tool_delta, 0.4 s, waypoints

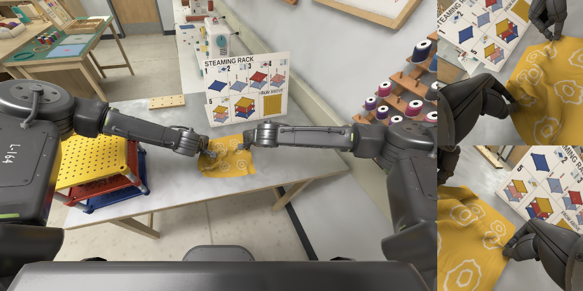R 117 523 398, 0 100 -1, -18 1 98, 0, tips 12 34 105, 14 45 106, 5 38 53, -8 36 47, -18 35 43. L -58 522 370, 0 100 0, -22 0 -97, 0, tips 13 -33 104, 14 -45 104, 6 -38 53, -9 -36 47, -18 -35 43. Base. Head 0 52. Camera 561, 0 79 61, 100 0 0

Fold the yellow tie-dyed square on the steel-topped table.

R495497483500500505501t502513495i503484494m500500500r500500500l500500500 L486502482500500488500t501492497i501507497m500500500r500500500l500500500 B500500500 E500500
